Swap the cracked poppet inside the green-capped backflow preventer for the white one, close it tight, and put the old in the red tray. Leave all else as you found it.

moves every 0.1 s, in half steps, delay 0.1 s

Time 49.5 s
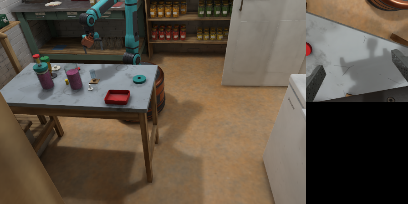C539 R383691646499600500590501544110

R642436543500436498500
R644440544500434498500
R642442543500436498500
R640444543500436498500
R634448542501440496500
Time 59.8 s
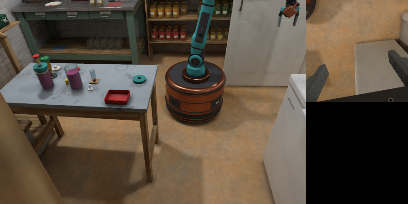C539 R737675663500599485600500495089

R498622465496502501475
R497636460496502499500
R497644458496502499500
R498646456494502501500
R498648456492502500500
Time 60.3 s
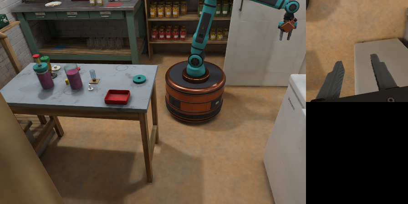C539 R737702655499598482600500494045

R500648457492502500500
R500646457492502500500
R500646457492502500500
R500646457490502500500
R498646456490502500500
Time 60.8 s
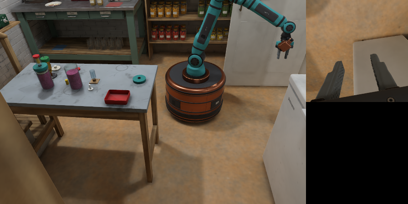C539 R738735645498597477600500492045

R500646457490500500500
R500646455490500500500
R498646454489502502500
R500646455489502502500
R500646457489502502500
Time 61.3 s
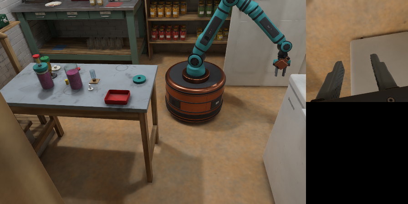C539 R738769635497595470600500491045

R500646457488502499500
R498646454488502499500
R498646454490502500500
R499646452490502500500
R501644453490502500500
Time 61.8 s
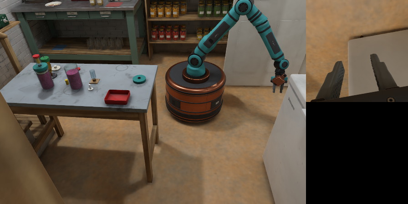C539 R738802624496593462599500490045

R501644453489500502500
R501644453489502502500
R499644451490502500500
R497644450490502500500
R500644449490502500500
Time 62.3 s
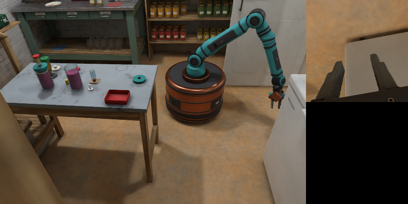C539 R738835614494590456599501488045

R500644449492502500500
R500644447492502500500
R497642444492502500500
R497640442
R497638442494502501500
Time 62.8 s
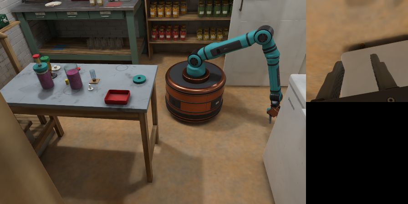C539 R738868602493587451599501487045

R497626444494502499500
R498608448494502499500
R499576461
R500546473
R499520487498500500500
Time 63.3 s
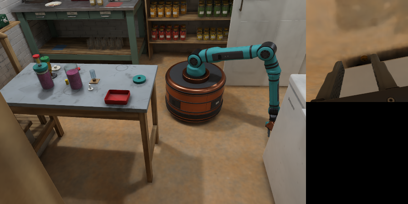C539 R737895590492585448599500485045

hold
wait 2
R500496500
hold
R502496499
hold
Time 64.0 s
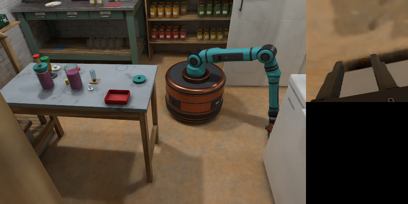C539 R737898589492585448599500485045

hold
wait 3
R501496502 B501500500
R503496505 B503499500
R504496509 B504499500
R504496511 B504498500
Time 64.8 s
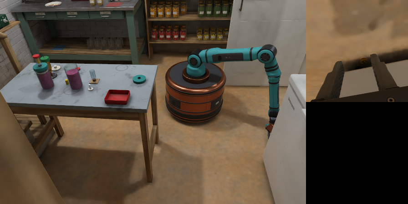C539 R738898588492585448599500485045

R504496511 B505498500
R505496514 B506498500
R505496515 B507498500
R506496518 B508498500
R508496520 B509497500
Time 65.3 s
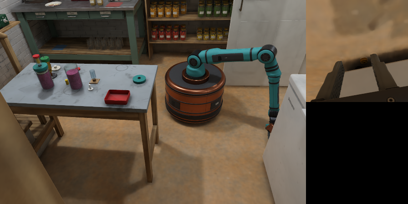C539 R738898588492585448599500485045

R509498523 B509497500
R511498525 B510497500
R513496526 B511497500
R513496526 B512496500
R512496527 B512496500
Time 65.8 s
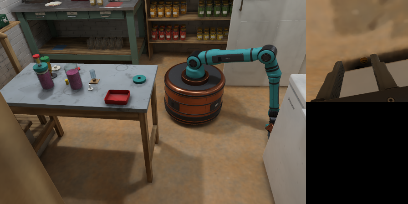C539 R738898588492585448599500485045

R512498529 B512496500
R513498532 B513496500
R515498534 B514496500
R515496534 B515496500
R514496536 B515495500
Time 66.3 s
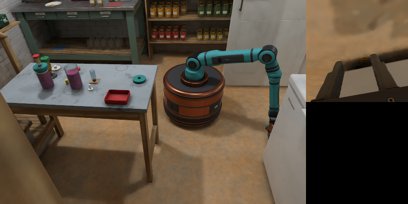C539 R738898588492585448599500485045

R514496536 B515495500
R514496536 B516495500
R516498537 B516495500
R516498539 B516495501
R518498539 B516495501
